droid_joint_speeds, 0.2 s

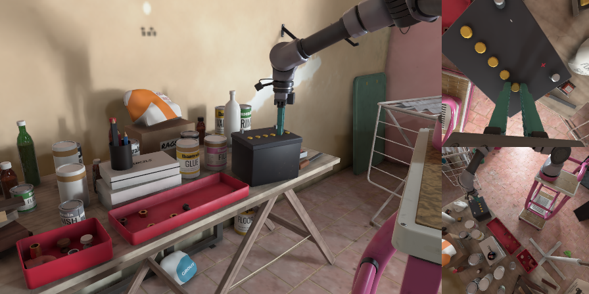R joints 69 81 57 71 132 -74 2, 746 -567 167, -1 -1 -100, 22 -97 1, 17. Camera 324 487 502, 50 -80 -34, -84 -54 0

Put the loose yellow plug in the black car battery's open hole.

[0.00, -0.02, 0.00, 0.01, 0.02, -0.01, 0.01, 0.61]
